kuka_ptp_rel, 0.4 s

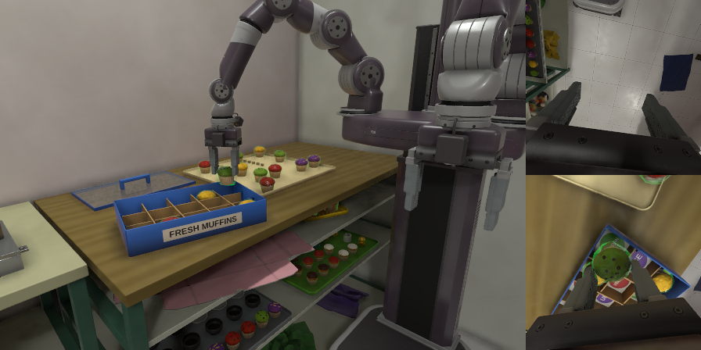R joints 35 39 14 98 0 29 -64, 399 -421 111, 0 0 -100, -49 87 0, 52. L joints -2 31 12 100 0 36 2, 466 175 172, 0 0 -100, 0 100 0, 94. Torso joints 743. Base. Camera 967 282 358, -69 -67 -28, -69 72 -2

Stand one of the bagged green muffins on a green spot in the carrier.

R: PTP_REL {A1 0.05, A2 2.62, A3 0.92, A4 -1.33, A5 0.02, A6 -2.19, A7 -0.07}
R: GRIP(49.4)
L: PTP_REL {A1 0.00, A2 0.05, A3 -0.01, A4 -0.06, A5 0.00, A6 0.03, A7 0.00}
